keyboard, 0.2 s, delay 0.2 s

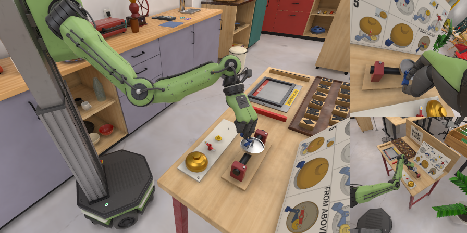R 203 467 500, 0 100 0, 34 0 -94, 8, tips 14 31 124, 15 63 126, 6 45 62, -10 43 56. Base. Camera 1416, -3 61 79, 100 5 0

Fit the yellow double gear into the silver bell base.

> a5 r9 w3 j1 thumb 0 -1 0 middle 0 -2 3 ring 0 -2 4
